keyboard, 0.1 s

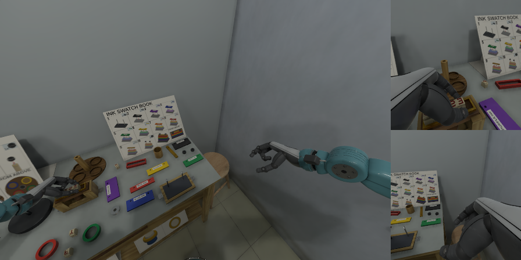R 227 405 292, -67 74 -1, -2 0 100, 33, tips 15 14 124, 15 80 126, 6 43 74. L -523 556 268, 52 79 33, 52 1 -85, 12, tips 16 -28 124, 15 -65 125, 6 -45 63. Base. Camera 653, 0 65 76, 100 0 0

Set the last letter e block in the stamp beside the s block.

L> r1 z10 thumb 0 5 0 index 0 -5 0 middle 0 0 2
